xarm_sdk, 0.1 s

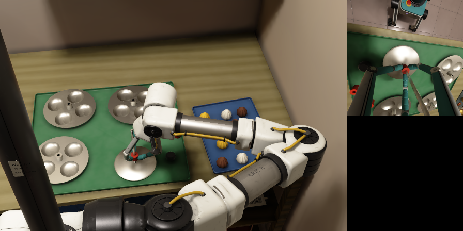R 457 -132 51, 10 28 -95, 32 90 30, 18, tips 0 -15 198, 13 8 199, -14 8 199. Base. Camera -328 -182 1164, 64 -6 -76, -8 -100 1
arm.set_servo_cartesian([457.1, -132.2, 51.1, 162.7, 0.0, 160.3])
arm.set_gripper_position(86)
arm.move_thumb(0.0, -14.7, 198.4)
arm.move_index(13.1, 7.9, 199.2)
arm.move_middle(-13.6, 8.1, 199.0)
base.move(0.0, 0.0, 0.0)

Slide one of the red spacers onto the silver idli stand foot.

arm.set_servo_cartesian([457.0, -132.5, 32.8, 162.6, 0.2, 160.3])
arm.set_gripper_position(16)
arm.move_thumb(0.0, -3.8, 195.0)
arm.move_index(-4.7, -1.7, 192.1)
arm.move_middle(4.3, -0.4, 192.8)
base.move(0.1, -0.2, 0.0)
